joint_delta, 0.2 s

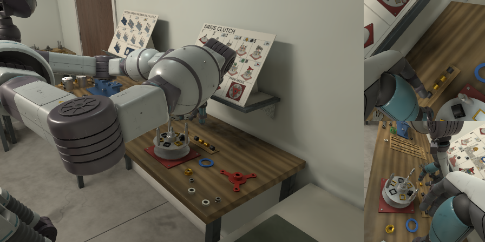R joints 3 93 26 110 119 -68 -43, 559 -453 277, 0 0 -100, 49 87 0, 54, tips 22 21 153, 34 95 155, 9 95 154. L joints 95 5 -74 92 48 -97 59, 679 -224 155, -15 15 -98, -94 27 18, 9, tips 21 -38 153, 23 -79 155, 9 -54 87. Torso joints 492. Base. Camera -63 -1185 702, 54 73 -42, 80 -60 0

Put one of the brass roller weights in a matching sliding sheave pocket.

R502499501500499498500501t500500500i500500500m500500500 L492534472532429484565500t500500500i500501500m500500503 T499 B500500500
